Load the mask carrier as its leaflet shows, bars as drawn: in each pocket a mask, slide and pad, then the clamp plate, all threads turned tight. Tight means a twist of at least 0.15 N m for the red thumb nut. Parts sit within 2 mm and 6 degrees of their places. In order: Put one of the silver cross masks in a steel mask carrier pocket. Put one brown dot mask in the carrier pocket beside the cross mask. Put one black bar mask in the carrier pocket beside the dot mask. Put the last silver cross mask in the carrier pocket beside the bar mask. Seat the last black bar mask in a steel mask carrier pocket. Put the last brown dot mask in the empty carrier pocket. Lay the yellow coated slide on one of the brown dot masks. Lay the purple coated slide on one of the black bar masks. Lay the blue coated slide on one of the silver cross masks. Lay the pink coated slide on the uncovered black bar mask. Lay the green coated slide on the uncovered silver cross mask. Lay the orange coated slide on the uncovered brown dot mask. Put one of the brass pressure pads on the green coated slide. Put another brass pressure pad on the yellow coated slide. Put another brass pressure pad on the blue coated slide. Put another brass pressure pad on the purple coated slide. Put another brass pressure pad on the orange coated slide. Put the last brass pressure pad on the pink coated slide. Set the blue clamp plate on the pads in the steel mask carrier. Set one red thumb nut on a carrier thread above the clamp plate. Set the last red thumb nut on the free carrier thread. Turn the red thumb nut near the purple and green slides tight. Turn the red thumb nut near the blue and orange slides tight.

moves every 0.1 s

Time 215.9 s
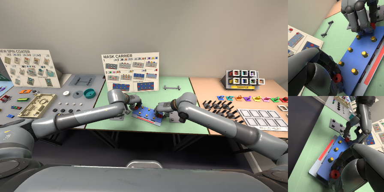C552 R531643323501600499410501544018t517530622i525565624m506565624r487540564e619586256 L489643337499600500422499437017t517469622i525435624m506436624r487460562e395586275

R500499499501541500500t501511497i499492498m500492497r500500497 L499499501500541499500i499511497m500507498r500500497
R499499499500541500500 L499499501499541500500t502488497i499509498m500505498r500500497
R499500499500541500500t501510497r500500497 L498500502499541501500t501490497i499507498m500504498
R500500499501542500500t501509498m500493498 L499500502500541500500t501492498i499506498m500503499r500499498
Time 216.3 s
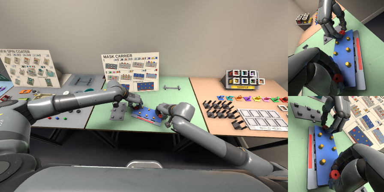C552 R530643322499600500452500588018t517530623i525565624m506565624r487540560e611600243 L488643338499600500400499495018t518470623i525435625m506436624r487460559e395572286

R499499500500542499500t501508498i499494499r500501497 L499499501499542500500t500494498m500502499r500499498
R499499500500541499500t501507498m500494498 L499499501499541500500
R500500500500538499500t501506499m500495498r500501498 L500500501499538500500t500494499r500499499
R500500499499533499500t500504499i500497499m500497499 L500499501500534500500t500496499i500504499m500502499
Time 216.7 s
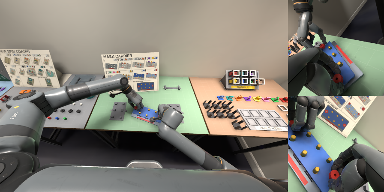C552 R530643323499600500510500599019t517529623i525565625m506564625r487541558e594614237 L489642338500600500414500551019t518470623i525435624m506436624r487458557e405572295

R499499499499527499500t500501500i500499500m500499500r500500501 L500499501500528500500t500499500i500501500m500501500r500500501
R499499499500519499500t499500500i500501500m500501500r500499501 L500500501499520501500t500501500i500499500m500499500
R500500499500509499500t500499500i500501500m500502500 L500499500t500502500i500499500m500498500
Rt500498500i500502500m500502500 L500499499500503501500t500502500i500498500m500498500
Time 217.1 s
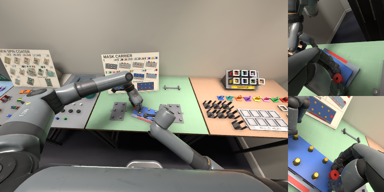C552 R530643322500600500533500594022t517528623i525567625m506567625r487541559e584619237 L489642338500600499428500570022t518472623i525432625m506434624r487459558e412573300

R500499499500500500500t500497500i500503500m500503500 Lt500503500i500498500m500497500
Rt500494500i501506500m500506500r500500503 L500500500t500504500i500496500m500496500
R500500500t500495500i501505499m500505499r500500505
Rr500499506 Lt500503500m500497500r500501504
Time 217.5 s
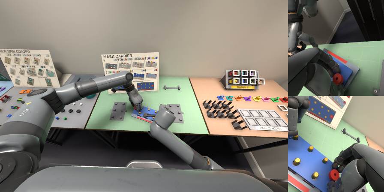C552 R530643322500600500533500594033t517523623i526572625m506572625r487540562e584619238 L489642338499600500429500570030t518475623i526428625m506430624r487459558e412573300

Ri500501500r500500505 Lt499503501r500501505
R500500500500492500500e511496502 L500499499500492499500r500501506
R500499500500480500500i500499500 L499498499500480499500r500500505
R500499500500466500500r500500501 L499498500500466500500
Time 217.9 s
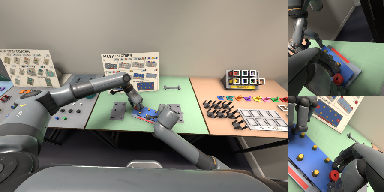C552 R530642322500600500512500599034t517522623i526572625m506573624r487540566e589617238 L488642338500600500416500554033t517478624i526428625m506428624r487460565e408573298

R501498499500453500500 L500498500500453500500r500500502e467492476
R501498499500449500500 L500498499500449499500
R501498499500452501500 L500499497500453499500e474498474
R501499500500455501500 L501500497500456499500e482514472
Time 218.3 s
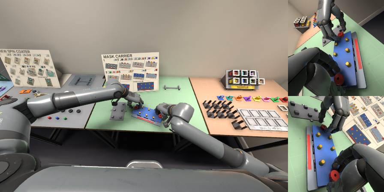C552 R530642322501600500443501582034t517522623i526572624m506573624r487540566e609603242 L488641338499600499401499484034t517478624i526428625m506428624r487460566e395571287

R501500501500456501500 L501500498500456499500
R501500501500456501500 L501500499501456500500
R502500501499455500500 L502500499501454500500
R502500502499450500500 L502500499501449500500
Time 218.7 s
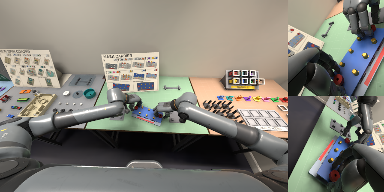C552 R531642323501600500407501536034t517522623i526572624m506573624r487540566e619585256 L489641337500600499427499431034t517478624i526428625m506428624r487460566e394583276

R501499503499449501500e491487540 L501501500501448500500
R500500502499453501500 L501501501501452500500
R500501501499460501500t500503500i500497500m500496500 L501502501500460501500t500495500i500505500m500503501
R500502500500470500500t500504500i500496500 L501502499500471501500t500494500i499506500m500504501
